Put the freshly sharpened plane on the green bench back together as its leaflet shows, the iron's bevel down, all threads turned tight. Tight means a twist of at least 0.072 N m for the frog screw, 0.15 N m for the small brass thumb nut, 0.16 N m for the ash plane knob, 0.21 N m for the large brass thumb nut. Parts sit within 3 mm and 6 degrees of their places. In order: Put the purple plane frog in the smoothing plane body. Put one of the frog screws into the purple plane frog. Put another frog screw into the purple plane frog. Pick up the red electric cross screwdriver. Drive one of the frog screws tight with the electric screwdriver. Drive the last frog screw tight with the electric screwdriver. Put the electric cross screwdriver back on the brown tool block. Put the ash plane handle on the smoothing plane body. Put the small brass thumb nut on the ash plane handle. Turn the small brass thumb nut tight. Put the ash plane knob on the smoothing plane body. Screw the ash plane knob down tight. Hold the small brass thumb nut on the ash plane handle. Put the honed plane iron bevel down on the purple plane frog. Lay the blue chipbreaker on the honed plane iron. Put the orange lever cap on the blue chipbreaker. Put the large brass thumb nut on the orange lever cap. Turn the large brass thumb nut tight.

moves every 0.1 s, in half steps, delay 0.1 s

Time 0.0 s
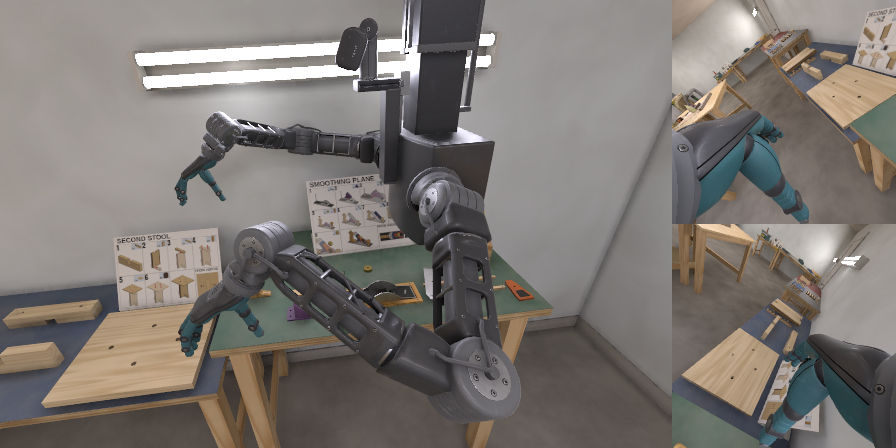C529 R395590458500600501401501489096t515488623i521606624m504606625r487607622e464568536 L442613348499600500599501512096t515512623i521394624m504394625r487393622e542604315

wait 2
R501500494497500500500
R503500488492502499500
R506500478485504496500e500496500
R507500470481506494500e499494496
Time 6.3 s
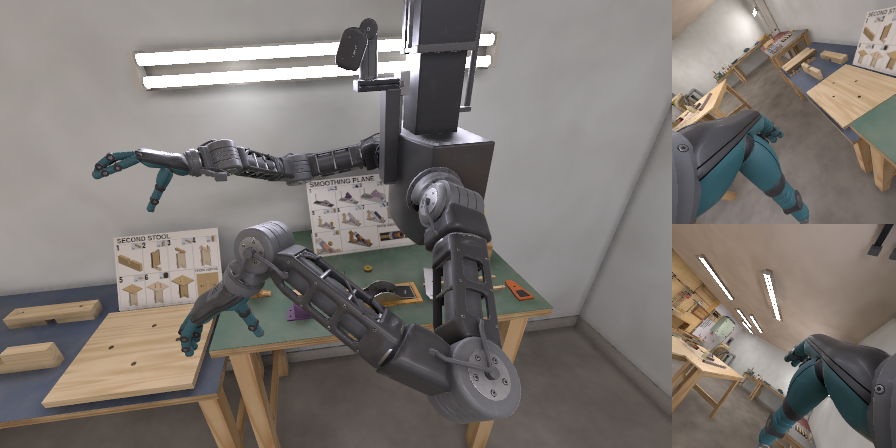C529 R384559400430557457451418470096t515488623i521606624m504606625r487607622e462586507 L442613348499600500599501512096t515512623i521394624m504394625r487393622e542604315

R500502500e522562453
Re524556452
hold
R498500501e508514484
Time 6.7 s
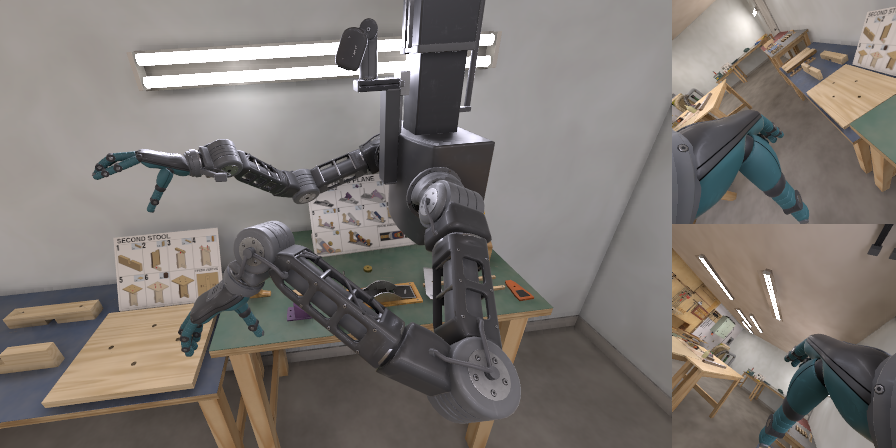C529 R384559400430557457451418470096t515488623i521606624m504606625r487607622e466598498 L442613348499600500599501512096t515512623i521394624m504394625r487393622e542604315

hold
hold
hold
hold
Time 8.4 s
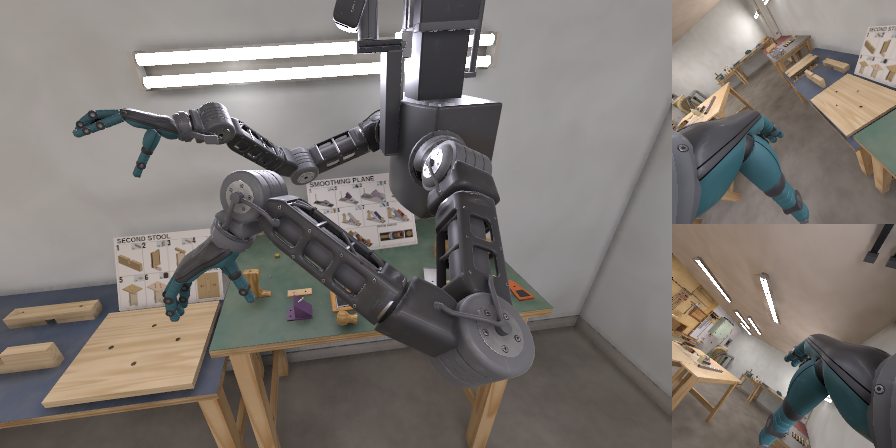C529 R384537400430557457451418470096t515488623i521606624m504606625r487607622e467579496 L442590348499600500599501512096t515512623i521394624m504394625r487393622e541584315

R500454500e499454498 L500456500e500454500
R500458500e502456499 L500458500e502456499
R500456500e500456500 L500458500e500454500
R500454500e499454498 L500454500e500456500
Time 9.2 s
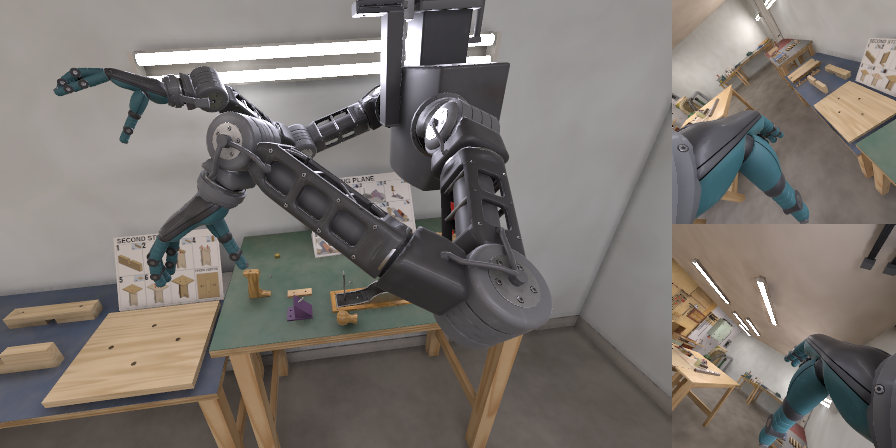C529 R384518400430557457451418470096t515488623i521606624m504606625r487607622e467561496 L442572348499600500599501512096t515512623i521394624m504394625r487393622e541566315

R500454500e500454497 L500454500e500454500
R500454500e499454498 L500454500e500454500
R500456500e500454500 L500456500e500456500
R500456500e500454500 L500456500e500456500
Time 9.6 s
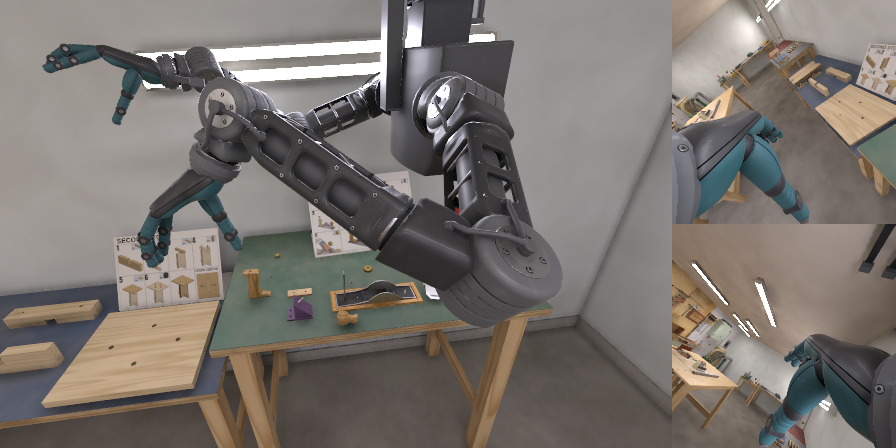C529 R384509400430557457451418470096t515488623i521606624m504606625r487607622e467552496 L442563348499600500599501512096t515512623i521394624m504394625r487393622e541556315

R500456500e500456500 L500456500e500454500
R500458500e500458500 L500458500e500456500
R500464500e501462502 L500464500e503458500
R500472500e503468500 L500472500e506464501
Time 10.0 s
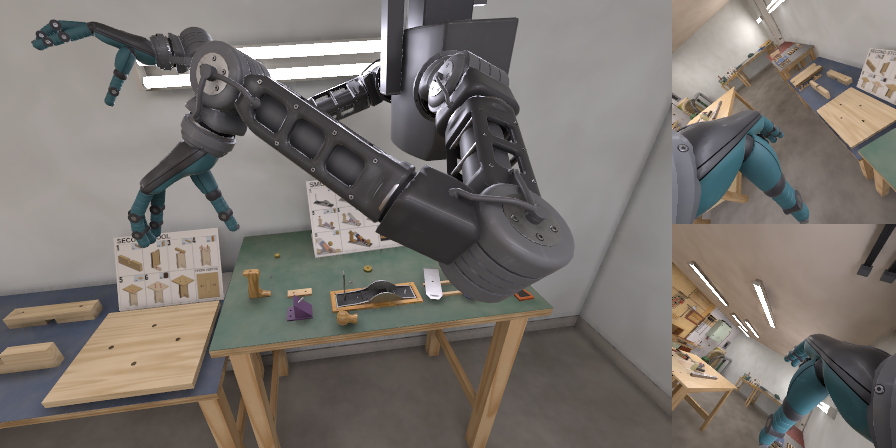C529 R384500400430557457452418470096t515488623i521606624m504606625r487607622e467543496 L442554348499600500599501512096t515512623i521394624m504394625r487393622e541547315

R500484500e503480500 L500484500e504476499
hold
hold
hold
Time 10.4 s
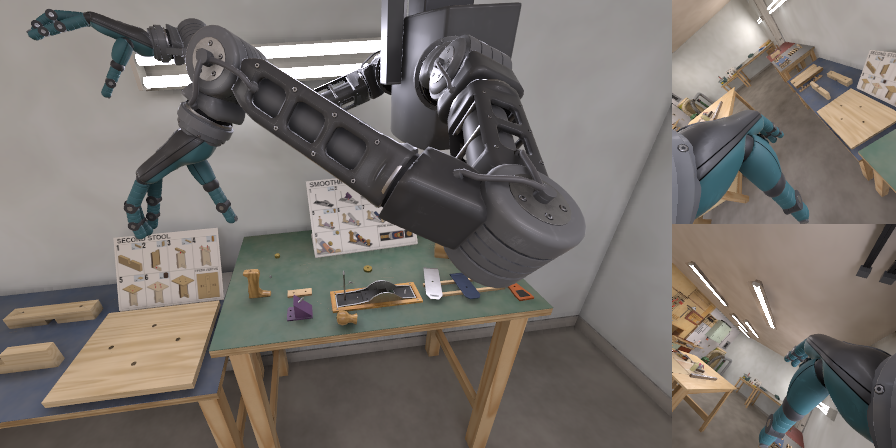C529 R384498400430557457451418470096t515488623i521606624m504606625r487607622e467539496 L442552348499600500599501512096t515512623i521394624m504394625r487393622e542542315

hold
L500498500
hold
Lm500503500
Li498500500m500520498r500513502
Li496500500m500547483r501546492
Li495500500m502555459r502560468
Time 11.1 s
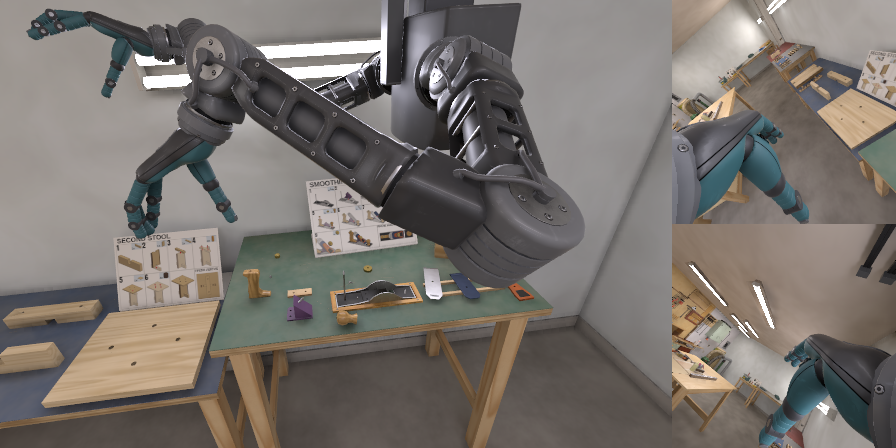C529 R384498400430557457452418470096t515488623i521606624m504606625r487607622e467539496 L442551348499600500599501512096t515512623i521394624m504401625r487397622e542542315

Lm503537455r502547450
Li498500500m502513469r502520459
hold
Lr500501493
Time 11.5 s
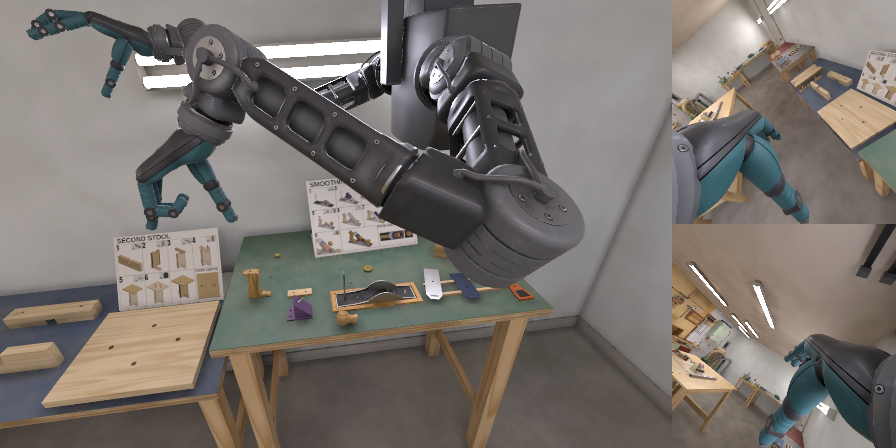C529 R384498400430557457452418470096t515488623i521606624m504606625r487607622e467539496 L442551348499600500599501512071t515512623i516396624m506456578r490460576e542542315

Lr500499495
B494500500
B480500500
R503502500 B464500500
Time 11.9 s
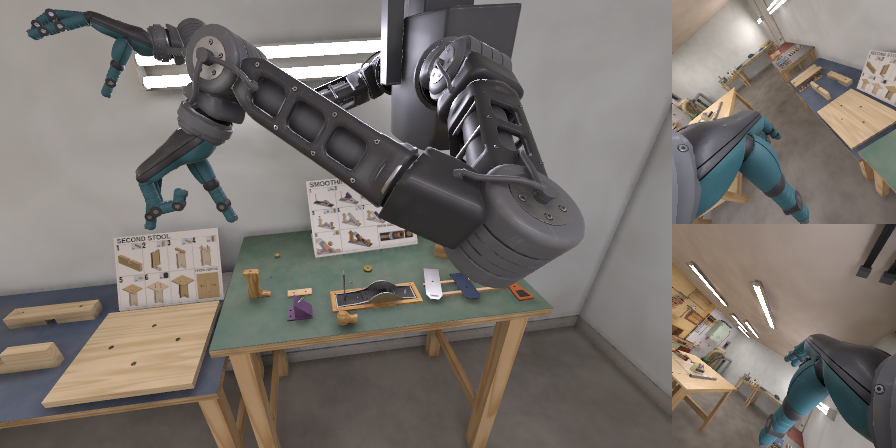C529 R384497400430557457452418470096t515488623i521606624m504606625r487607622e468539496 L442551348499600500599501512072t515512623i515394624m506456575r490460567e542542315

B452500500
B451500500
B460500500
B477500500
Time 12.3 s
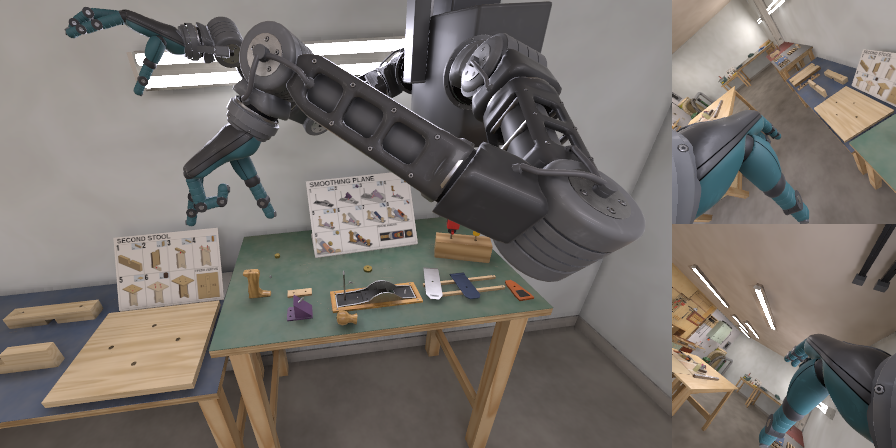C529 R401498402430557457451418470096t515488623i521606624m504606625r487607622e484539498 L460551350499600500599501512072t515512623i515394624m506456575r490460566e559542317

hold
hold
hold
hold
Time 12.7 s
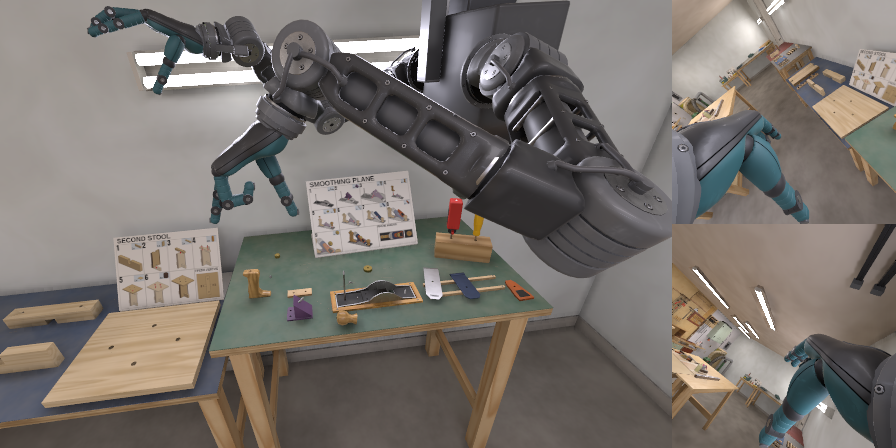C529 R407498403430557457452418470096t515488623i521606624m504606625r487607622e490539499 L465551350499600500599501512072t515512623i515394624m506456575r490460566e565542318

hold
L501506504500502500500t500499500i500501500
L499534526500516500500t500488502i500511502
L499568548500530500500t500486501i500513501
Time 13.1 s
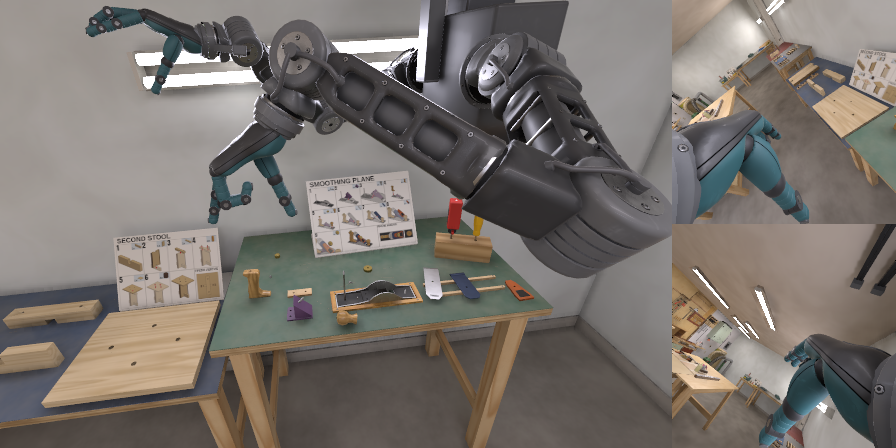C529 R407498403430557457452418470096t515488623i521606624m504606625r487607622e490539499 L465551350499600500599501511071t515512623i515395624m506456575r490460566e565542318

L499590561502540499500t500486501i500515501
L500590563502540499500t500495500i500503500
L499590561500540500500t500489500i500512500m500500498r500500499
L498590564501540502500t500496500i500503500m500500499r501500500
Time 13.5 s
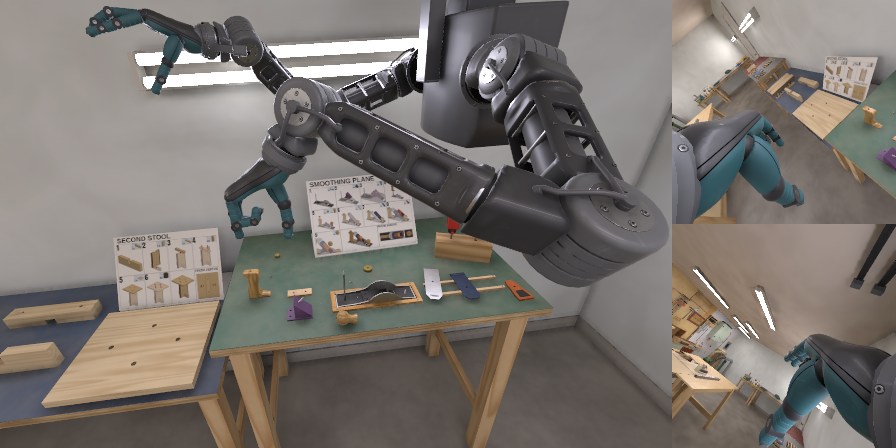C529 R407498403430557457451418470096t515488623i521606624m504606625r487607622e490539499 L465567361500600500599500487048t515496625i515411626m506456575r490460566e566548320

L500590563501540502500t500486500i500513500m500500499r500500499
L500588563502540499500t500502500i500497500m500500501r500500501
L499588561502540499500
L497588562501542502500
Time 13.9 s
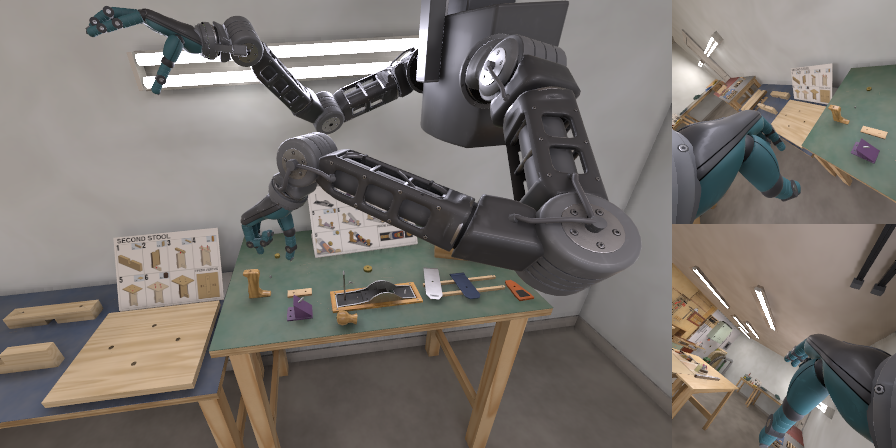C529 R407498403430557457451418470096t515488623i521606624m504606625r487607622e490539499 L465585374500600500592500460034t515486625i515420626m506456574r490460566e566556324

L499590561501540502500
L499590561500540500500
L499588561500540500500r500500499
L497588562500540500500
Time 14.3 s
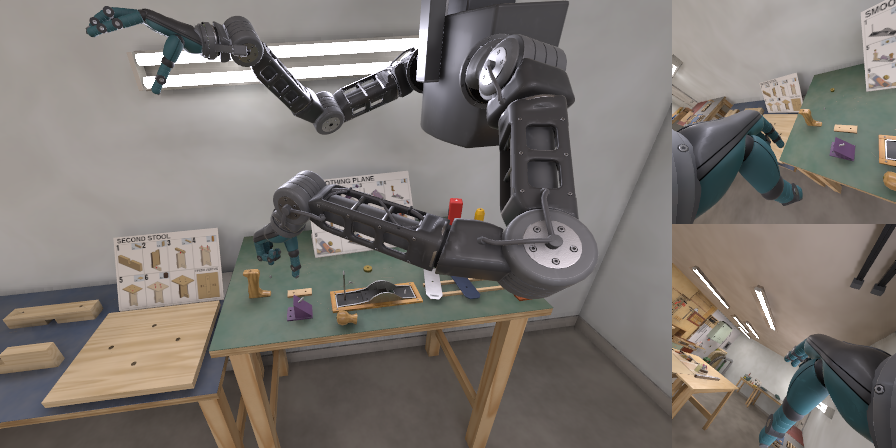C529 R407498403430557457451418470096t515488623i521606624m504606625r487607622e490539499 L464603387500600500576500435043t515493625i515414626m506456574r490460567e562563331

L499588561500540500500
L499588561501540502500
L497588560501540502500
L499590561500540500500
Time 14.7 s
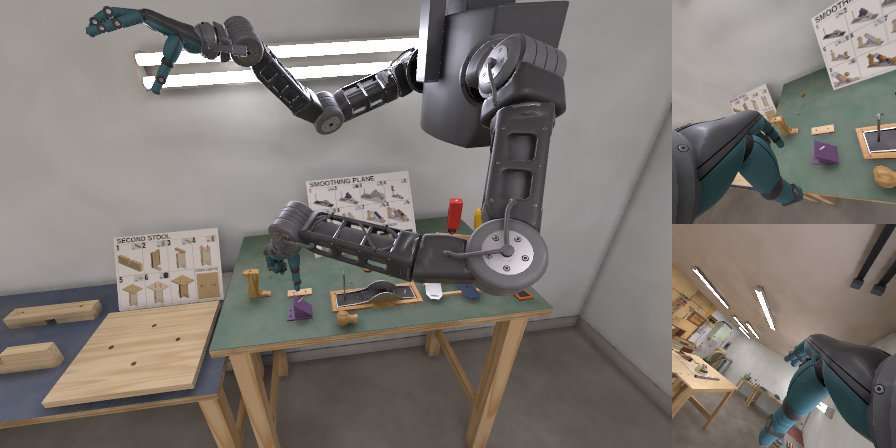C529 R407498403430557457452418470096t515488623i521606624m504606625r487607622e490539499 L464621400500600500555500416043t515493625i515414626m506456574r490460566e556570339

L497590562500540500500
L497590562500540500500
L497586560501538502500
L498576554501534502500
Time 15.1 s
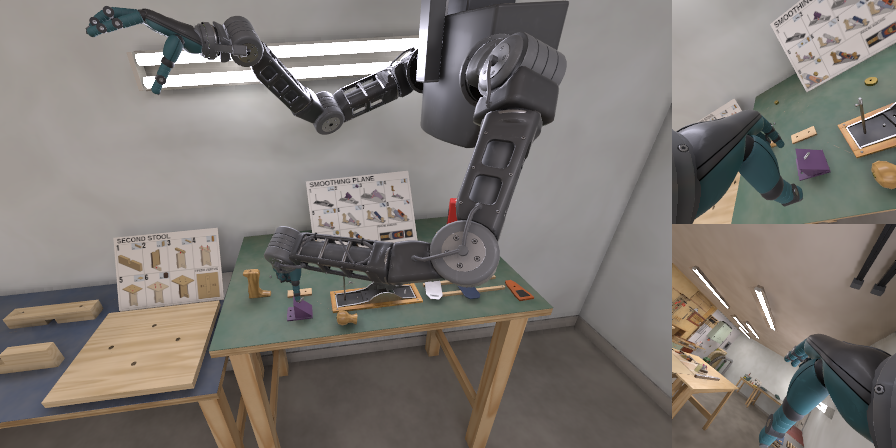C529 R407498403430557457451418470096t515488623i521606624m504606625r487607622e490539499 L463640412500600500529500404043t515493625i515414626m506456574r490460566e548575351

L499552536500524500500
L498524517
hold
L500502500
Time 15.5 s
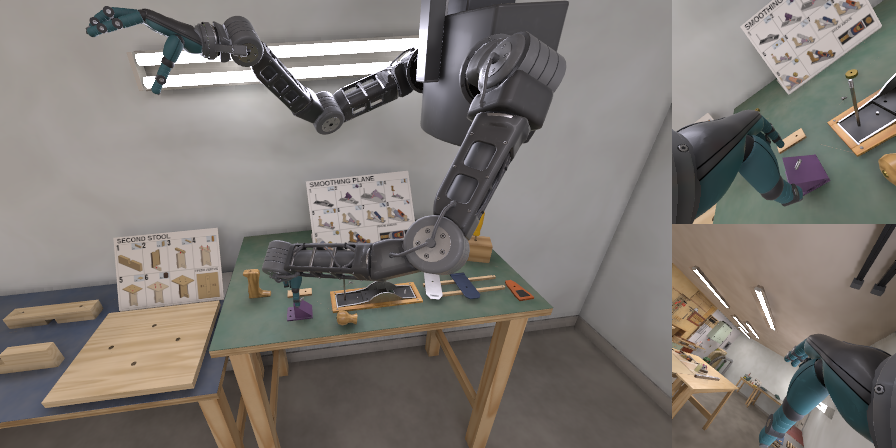C529 R407498403430557457452418470096t515488623i521606624m504606625r487607622e490539499 L463651421500600500512500401043t515493625i515414626m506456574r490460566e541577361

hold
L500500500
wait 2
L498512501500502500500
L497526502498502501500
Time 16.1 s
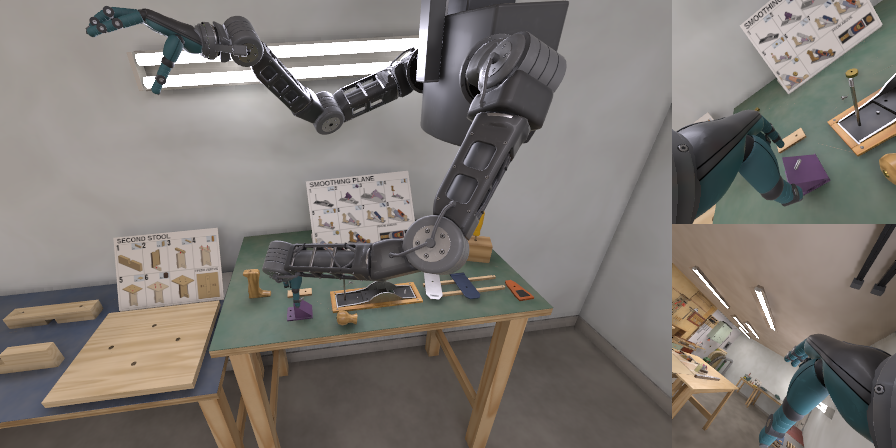C529 R407498403430557457452418470096t515488623i521606624m504606625r487607622e490539499 L463651421500600500512500401043t515493625i515414626m506456574r490460566e541577361

L495534504500502503500
L496534501500502503500
L496534501
L496530501498502501500
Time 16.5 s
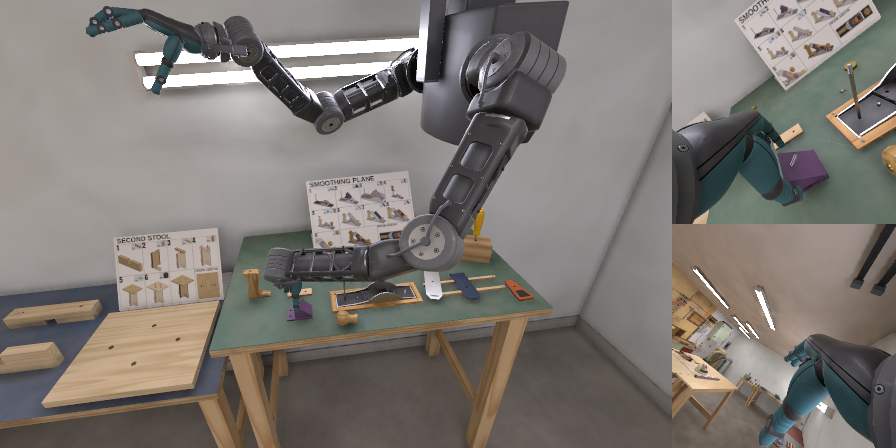C529 R407498403430557457451418470096t515488623i521606624m504606625r487607622e490539499 L462657421499600500510500401043t515493625i515414626m506456574r490460566e540578365

L497518502
L498508501
hold
hold
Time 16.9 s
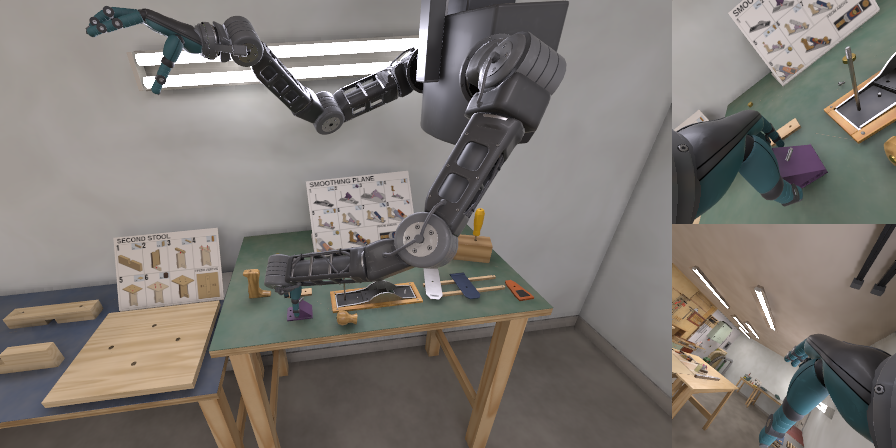C529 R407498403430557457452418470096t515488623i521606624m504606625r487607622e490539499 L462661421499600499509499400043t515493625i515414626m506456574r490460566e539578367

hold
Lt500497500i500504500
hold
Lt500497500i500504500
Lt500497500i500505500
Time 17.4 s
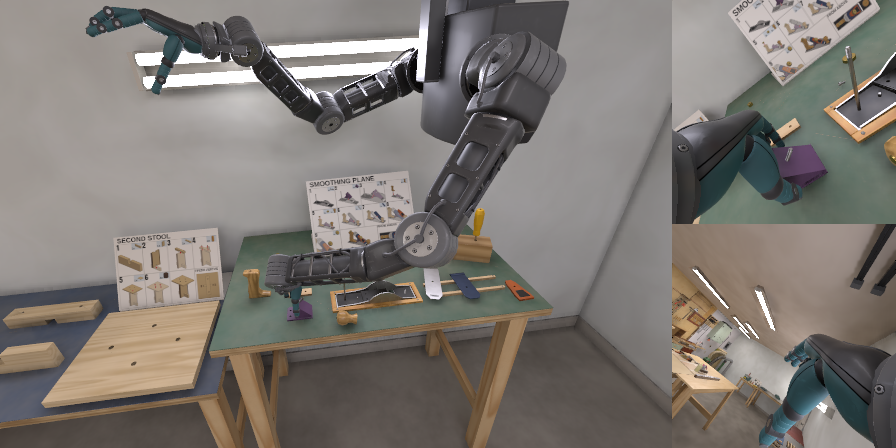C529 R407498403430557457452418470096t515488623i521606624m504606625r487607622e490539499 L462661421499600499509499400040t515491625i515417626m506456574r490460566e539578368

Lt500497500
Lt500497500i500505500
Lt500497500i500505500
Lt500497500i500505500
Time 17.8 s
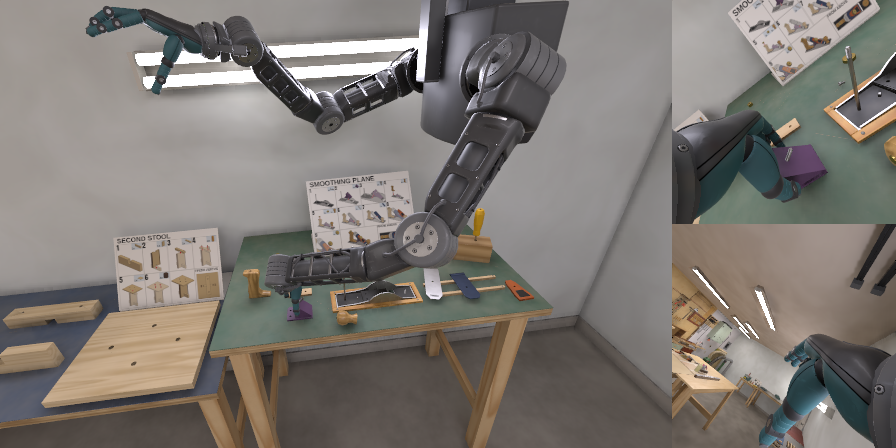C529 R407498403430557457452418470096t515488623i521606624m504606625r487607622e490539499 L462661421499600499509499400034t515488625i515422626m506456574r490460566e539578368

Lt500496500i499500500
Lt500495500i500499500
Lt500499500i500503500
Lt501485497i502518496m500500498r500500499
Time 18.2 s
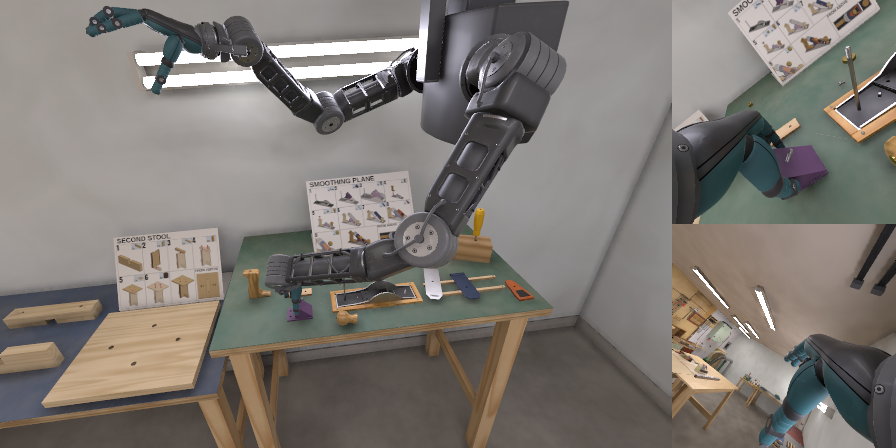C529 R407498403430557457452418470096t515488623i521606624m504606625r487607622e490539499 L462661421499600499509499400030t515484625i515423626m506456574r490460566e539578368

Lt502470492i504532490m500500497r500500497
Lt504459486i506540484m500500497
Lm500500497r500500497
L500498500t504459485i506540484m500500497r500500497
Lm500500497
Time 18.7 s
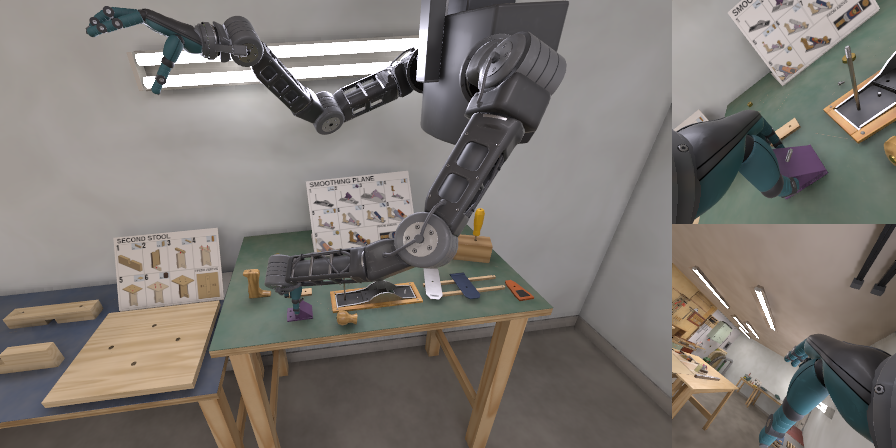C529 R407498403430557457452418470096t515488623i521606624m504606625r487607622e490539499 L462661421499600499509499400026t515482624i514426625m506456571r490460563e539578368

Lm500500497r500500497
hold
Lt503460486m500500497r500499497
hold
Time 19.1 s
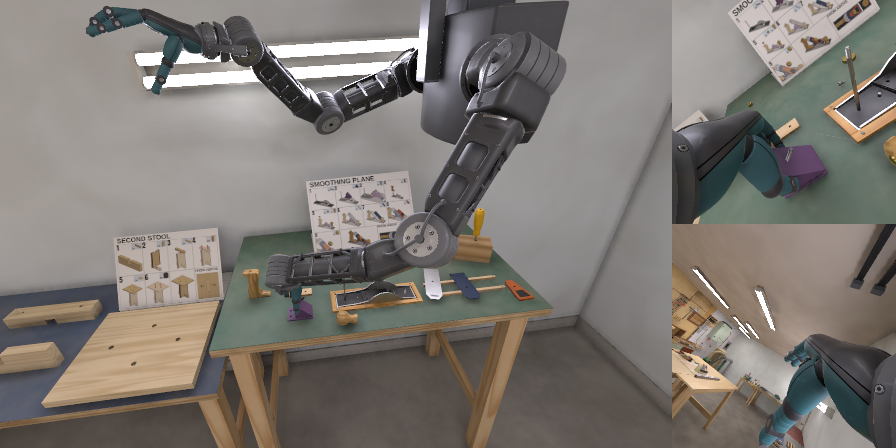C529 R407498403430557457452418470096t515488623i521606624m504606625r487607622e490539499 L462661421499600499509499400026t516482624i516426625m506456567r490460559e539578367

Lm500500497
L497498500m500499498r500499499
hold
hold
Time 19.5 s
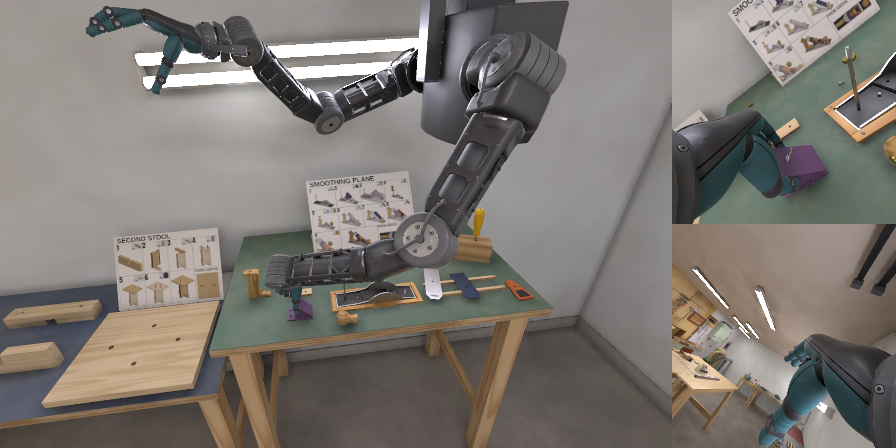C529 R407498403430557457452418470096t515488623i521606624m504606625r487607622e490539499 L462661421499600499509499400026t515482624i516426625m506456564r490458557e539578368

Lr500499499
hold
L500492500
L500458500
L500420500
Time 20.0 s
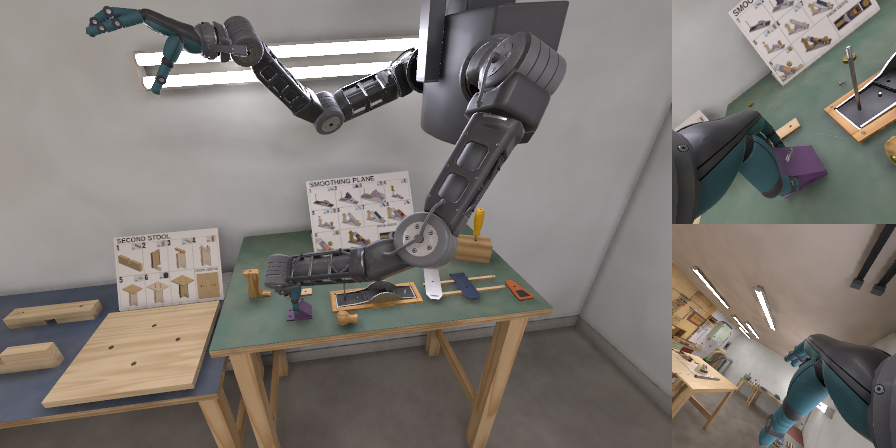C529 R407498403430557457452418470096t515488623i521606624m504606625r487607622e490539499 L462661421499600499509499400026t515482624i516426625m506455563r490457556e539578367

L502396499
L506392501
L519396506
L534404509
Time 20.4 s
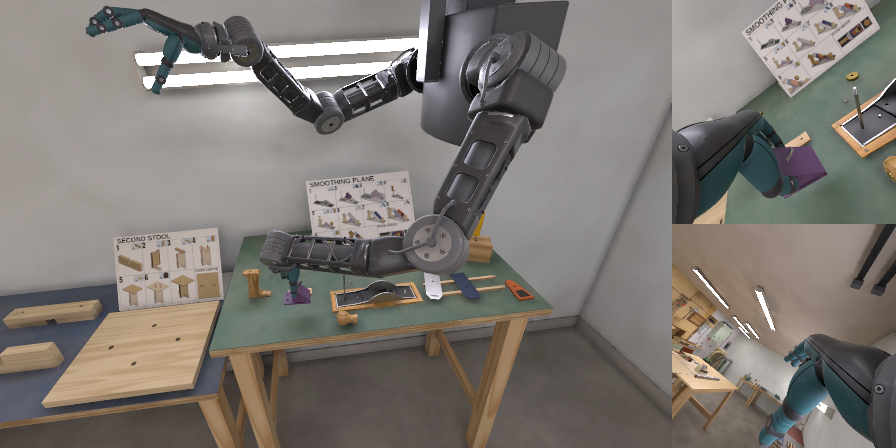C529 R407498403430557457452418470096t515488623i521606624m504606625r487607622e490539499 L462643421498600499510499400026t515482624i516426625m506455563r490457556e541576359

L561424514500502497500
L580444517
L596462521
L598472521t505460486
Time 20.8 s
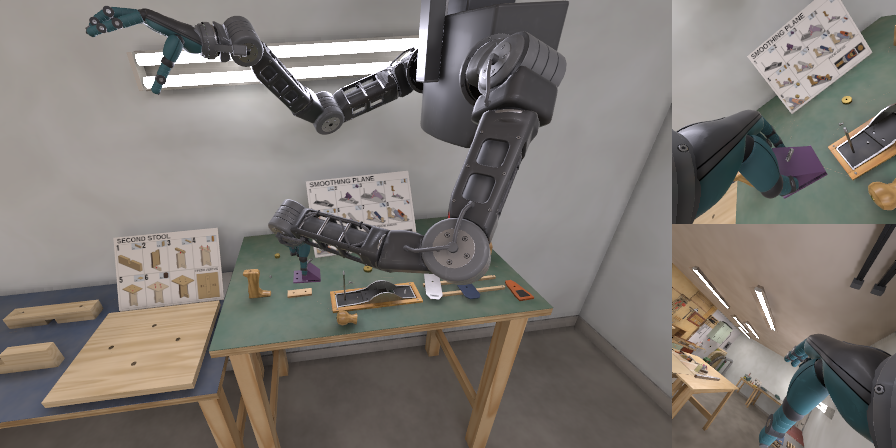C529 R407498403430557457452418470096t515488623i521606624m504606625r487607622e490539499 L473627424498600499509499400026t515482624i516426625m506455563r490457556e548574350

L600476523
L600476523500500497500
L602476523
L601478521
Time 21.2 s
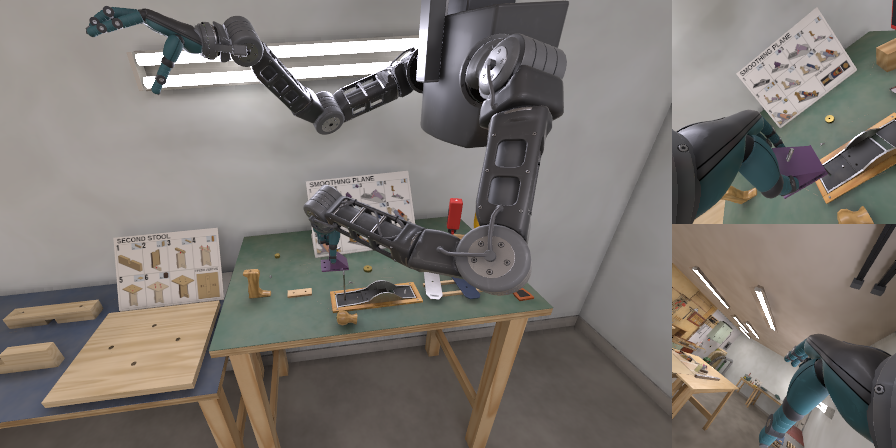C529 R407498403430557457451418470096t515488623i521606624m504606625r487607622e490539499 L493621428499600499510499400026t515482624i516426625m506455563r490457556e559574343

L601486521
L597496522500500497500
L583528517
L562560513
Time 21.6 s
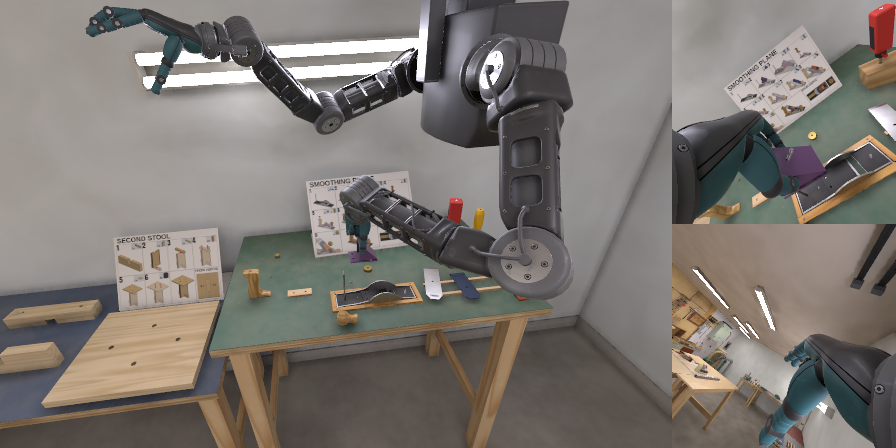C529 R407498403430557457451418470096t515488623i521606624m504606625r487607622e490539499 L513619432499600499510499401026t515482624i516426625m506455563r490457556e570572338

L535586506
L514596505
L503596500
L500586500
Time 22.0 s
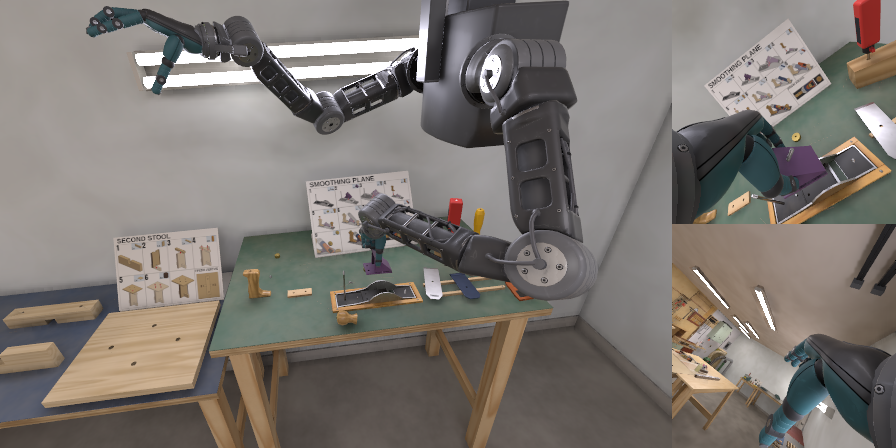C529 R407498403430557457451418470096t515488623i521606624m504606625r487607622e490539499 L522634434500600499510499401026t515482624i516426625m506455563r490457556e576574339

L500558500
L499530498
L499510498
hold
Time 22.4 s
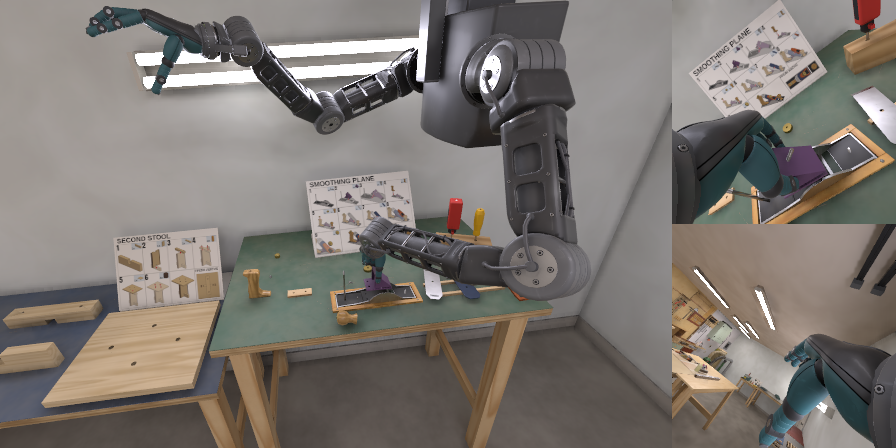C529 R407498403430557457451418470096t515488623i521606624m504606625r487607622e490539499 L522647434500600499510499400026t515482624i516426625m506455563r490457556e577576342

hold
hold
hold
L495502504496500498500
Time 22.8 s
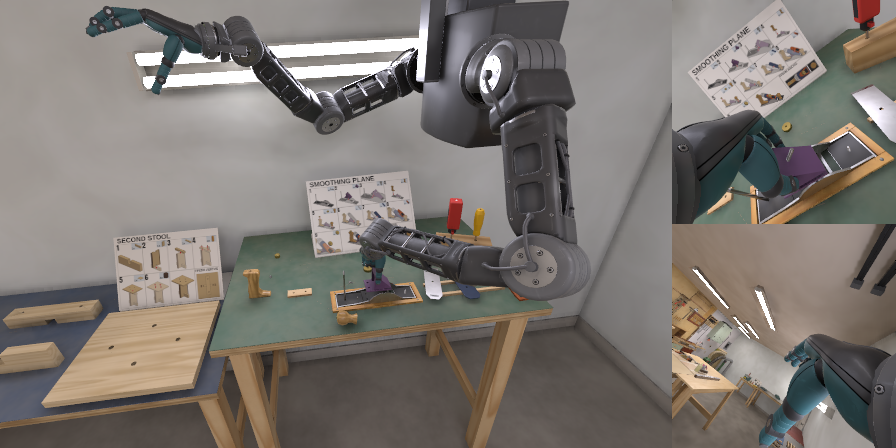C529 R407498403430557457452418470096t515488623i521606624m504606625r487607622e490539499 L522648434500600499510499400026t515482624i516426625m506455563r490457556e577576342

L493506508492500496500
L488508511489500496500
L490508510489500496500
L493508508492500496500
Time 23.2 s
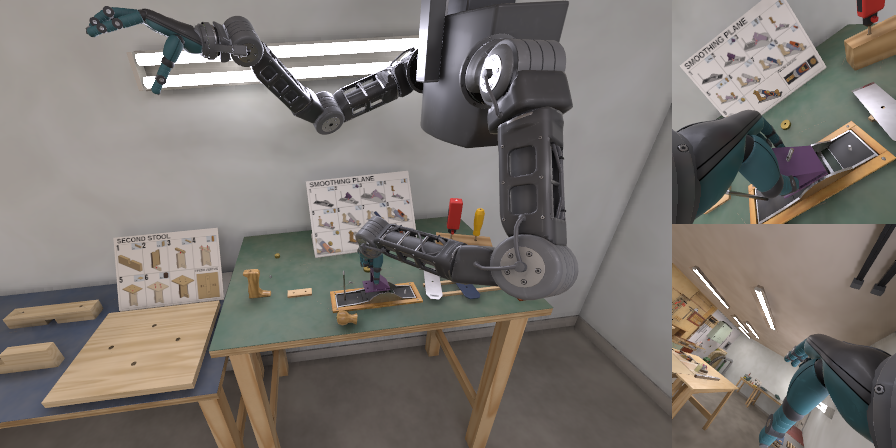C529 R407498403430557457451418470096t515488623i521606624m504606625r487607622e490539499 L520649435502600494510494401026t515482624i516426625m506455563r490457556e575578345

L498508504496500498500
L500506503
L500504503
L500502500506500501500
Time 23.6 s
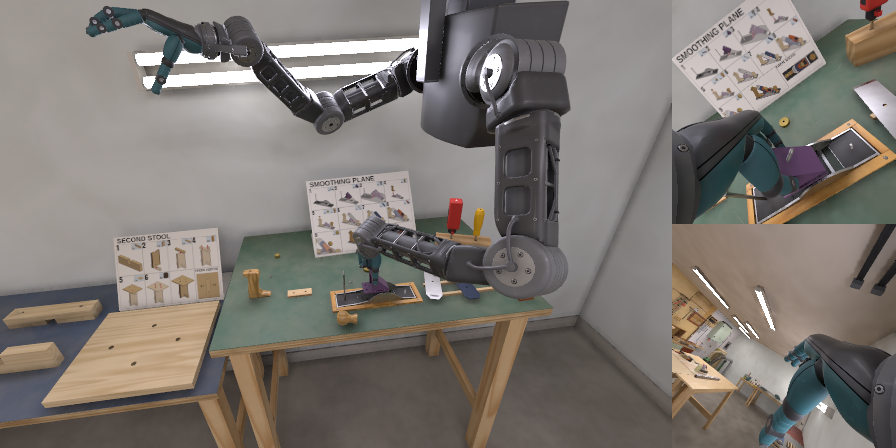C529 R407498403430557457451418470096t515488623i521606624m504606625r487607622e490539499 L520651436504600491510491401026t515482624i516426625m506455563r490457556e573580348

L499502496511500502500
L502504493513500500500
L500506493511500502500
L499504496508500501500
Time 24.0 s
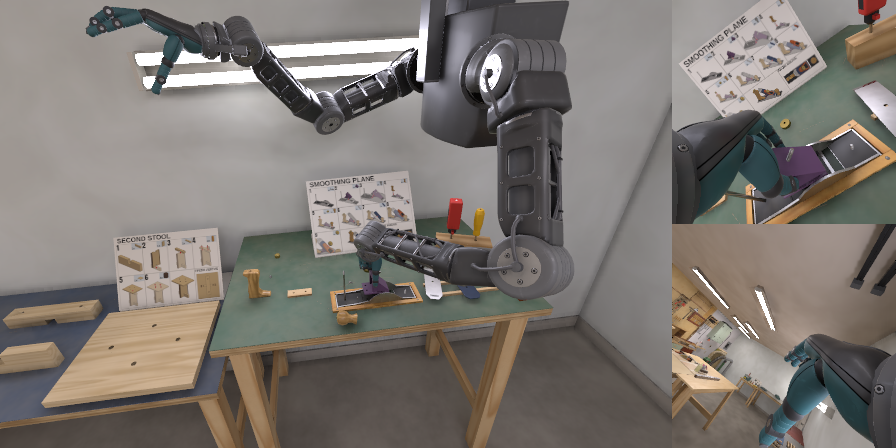C529 R407498403430557457452418470096t515488623i521606624m504606625r487607622e490539499 L520652436503600497509497400026t515482624i516426625m506455563r490457556e574579346

hold
hold
hold
L499506498
L499514498
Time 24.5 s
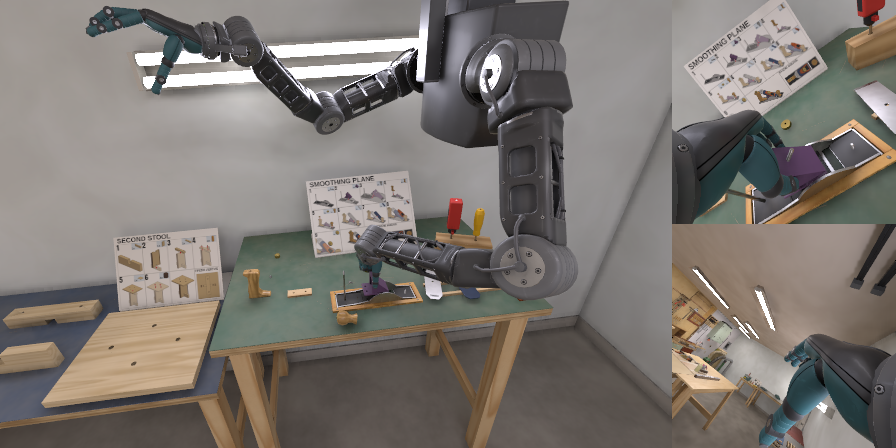C529 R407498403430557457452418470096t515488623i521606624m504606625r487607622e490539499 L520652435502600500509500400026t515482624i516426625m506455563r490457556e575578345

L500518500
L500518500
L500516500
L498516501t505460486
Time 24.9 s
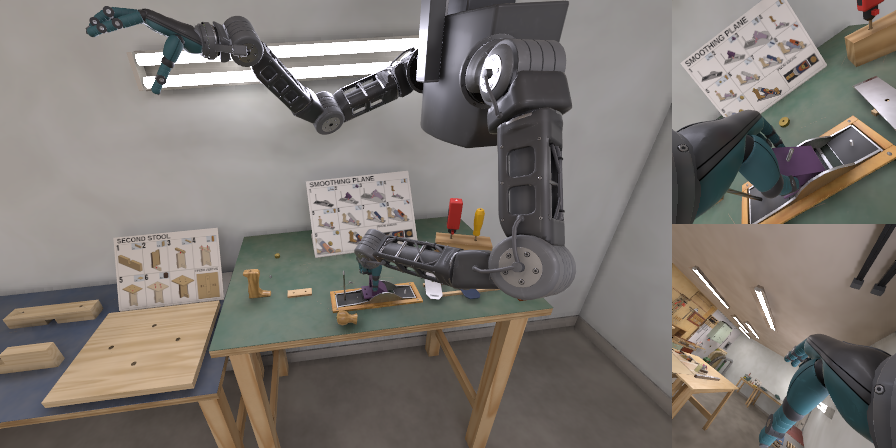C529 R407498403430557457451418470096t515488623i521606624m504606625r487607622e490539499 L520656435503600500509500400026t515482624i516426625m506455563r490457556e575579346

L498512501
L500508500
L499504498
L500504500
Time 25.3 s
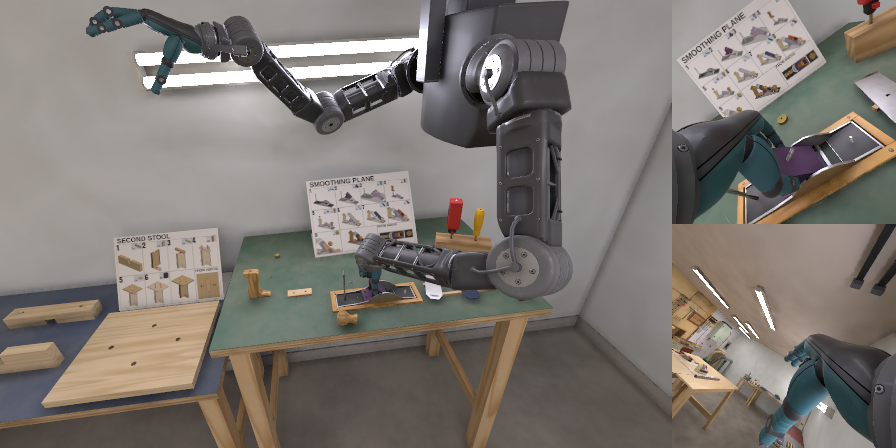C529 R407498403430557457452418470096t515488623i521606624m504606625r487607622e490539499 L520658435502600500509500400026t516482624i516426625m506455563r490457556e574580347

L500504500
hold
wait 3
L502500499499500496500
L503496498498500491500
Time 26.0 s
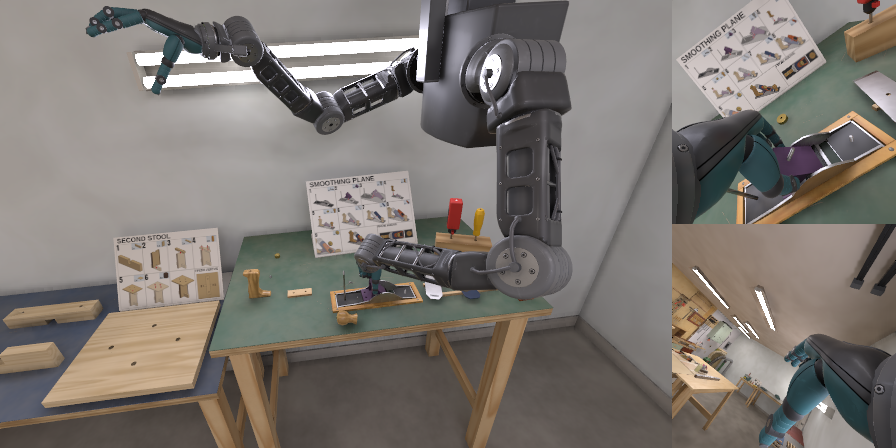C529 R407498403430557457452418470096t515488623i521606624m504606625r487607622e490539499 L520659435502600500509500400026t516482624i516426625m506455563r490457556e574580347

L502498499498500491500
L500500500
L500504500
L499504498
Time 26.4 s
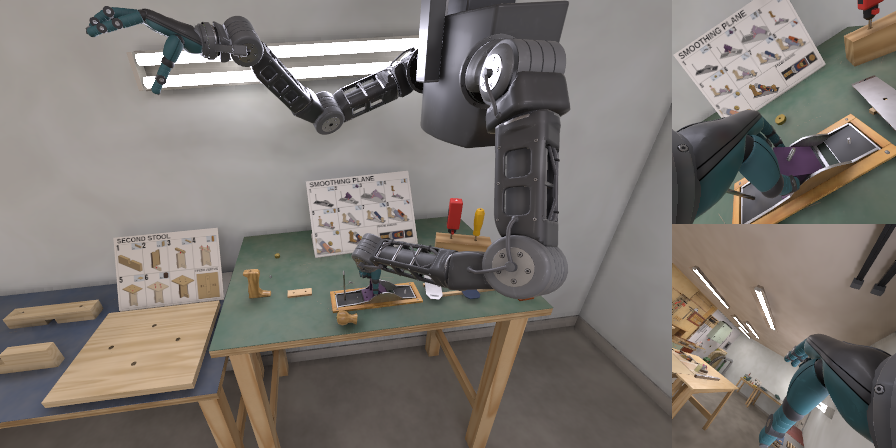C529 R407498403430557457451418470096t515488623i521606624m504606625r487607622e490539499 L520659435507600499509499400026t516482624i516426625m506455563r490457556e573580348

L499504498
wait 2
L500500500499500496500
L500496500500500493500
L500498500500498493500
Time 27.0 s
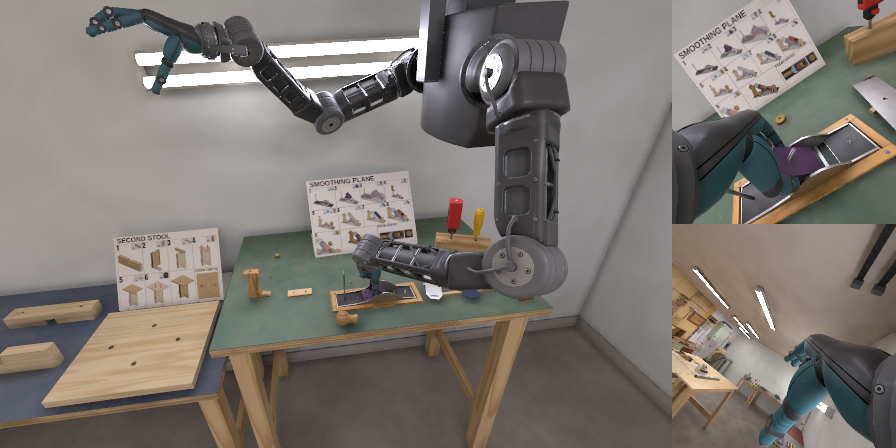C529 R407498403430557457452418470096t515488623i521606624m504606625r487607622e490539499 L520659435508600499509499400026t516482624i516426625m506455563r490457556e573580348

L502502499
L502504499
L499504498
hold
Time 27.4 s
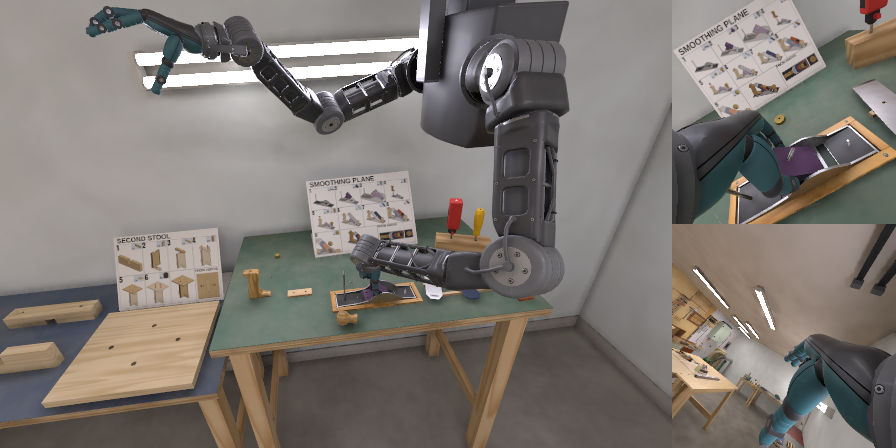C529 R407498403430557457451418470096t515488623i521606624m504606625r487607622e490539499 L520659435511599500510499400026t516482624i516426625m506455563r490457556e572580348

hold
hold
L499498498501500504500
L499496498500500510500
hold
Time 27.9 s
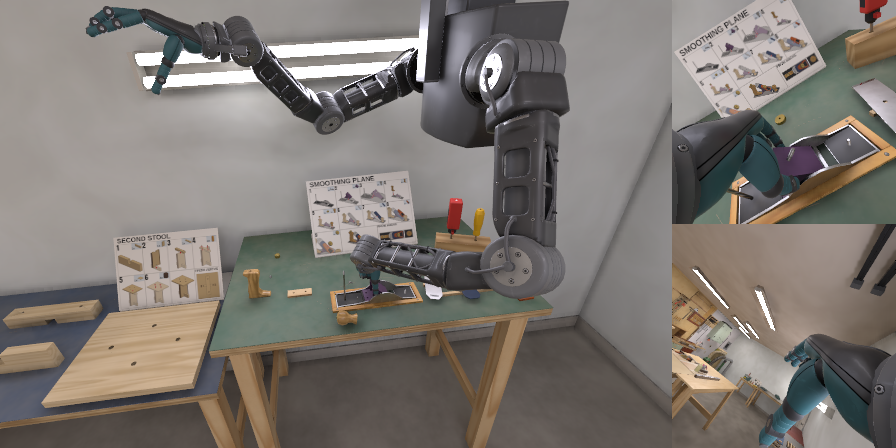C529 R407498403430557457452418470096t515488623i521606624m504606625r487607622e490539499 L520659435509600500510499400026t516482624i516426625m506455563r490457556e572580348

L500500500
L497502500
L499504498
hold
L500502500500498500500
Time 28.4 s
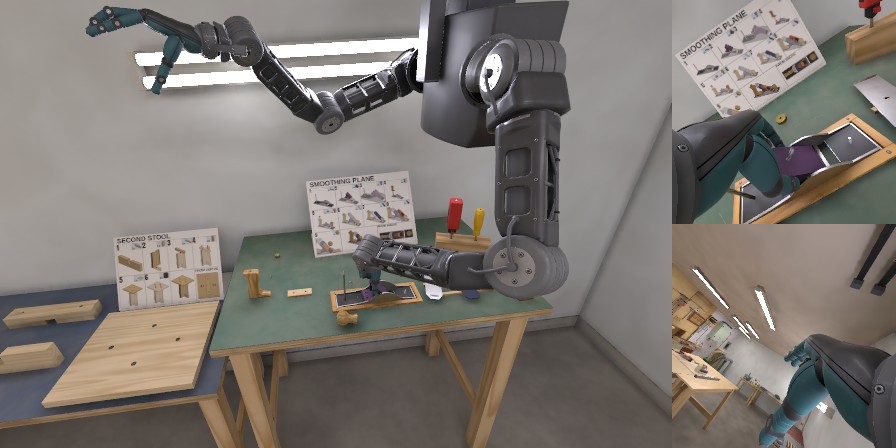C529 R407498403430557457452418470096t515488623i521606624m504606625r487607622e490539499 L520659435506600500510499400026t516482624i516426625m506455563r490457556e573580348

hold
hold
L500498500498502504500
L500494500496502505500
